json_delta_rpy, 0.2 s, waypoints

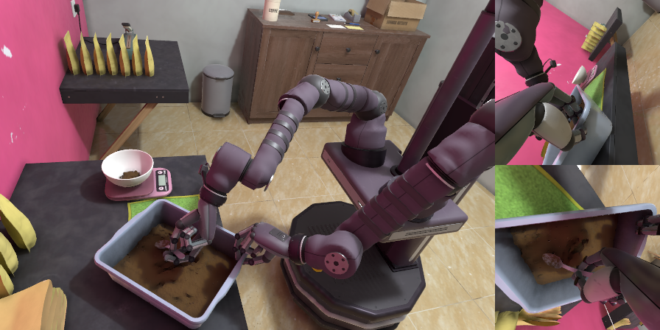R 822 214 116, 91 23 -35, -41 32 -85, 0, tips 23 70 122, 21 72 142, 4 72 140, -9 30 61, -21 31 56. L 637 254 81, 54 -13 -83, -44 79 -41, 0, tips 15 -33 139, 23 -49 140, 6 -47 140, -9 -37 58, -23 -35 52. Camera 824 692 735, -27 -74 -61, -96 25 13

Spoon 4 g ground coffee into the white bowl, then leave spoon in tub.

{"right": {"position": {"x": 6.1, "y": -6.8, "z": -19.0}, "thumb": {"thumb_x": 0.9, "thumb_y": 3.1, "thumb_z": -1.9}, "index": {"index_x": -0.6, "index_y": -7.2, "index_z": -1.3}, "middle": {"middle_x": 0.0, "middle_y": -0.3, "middle_z": -0.5}, "ring": {"ring_x": 0.0, "ring_y": 0.3, "ring_z": 0.5}, "little": {"little_x": 0.0, "little_y": -0.1, "little_z": 0.0}}, "left": {"position": {"x": -0.2, "y": 0.1, "z": 0.3}, "rotation": {"roll": 0.2, "pitch": 0.1, "yaw": -0.2}, "thumb": {"thumb_x": -3.9, "thumb_y": -14.1, "thumb_z": -5.0}, "index": {"index_x": -1.9, "index_y": 9.0, "index_z": -4.0}, "middle": {"middle_x": -0.7, "middle_y": 5.9, "middle_z": -2.9}, "ring": {"ring_x": 0.0, "ring_y": -0.1, "ring_z": 0.0}, "little": {"little_x": 0.0, "little_y": 0.0, "little_z": -0.1}}}
